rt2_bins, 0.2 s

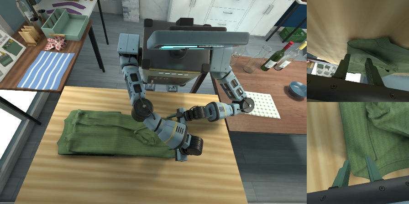R 526 24 37, -1 -41 -91, -100 0 1, 35. L 316 24 37, -1 -77 -64, 100 -1 0, 35. Base. Camera 700 -147 890, -52 7 -85, -1 100 9

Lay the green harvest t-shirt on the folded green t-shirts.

0 128 128 122 128 128 128 173 128 128 123 128 128 128 173 128 128 128
